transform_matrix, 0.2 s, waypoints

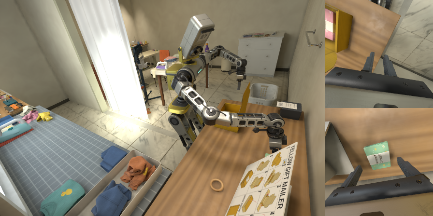R 606 -318 65, 21 -1 -98, 5 100 0, 101. L 361 293 137, 1 -17 -98, -4 98 -18, 26. Base. Camera 437 -1049 773, -47 71 -52, 87 47 -15
right matrix: -0.977 0.046 0.206 0.606 0.046 0.999 -0.009 -0.318 -0.207 0.000 -0.978 0.065; gripper: 0.101
left matrix: -0.999 -0.042 0.012 0.361 -0.044 0.984 -0.175 0.293 -0.004 -0.175 -0.985 0.137; gripper: 0.026
base: 0.000 0.000 0.000

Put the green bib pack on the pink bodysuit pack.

right matrix: -0.977 0.047 0.206 0.613 0.046 0.999 -0.009 -0.318 -0.206 0.000 -0.979 0.032
left matrix: -0.999 -0.042 0.011 0.361 -0.043 0.984 -0.175 0.293 -0.004 -0.175 -0.985 0.137
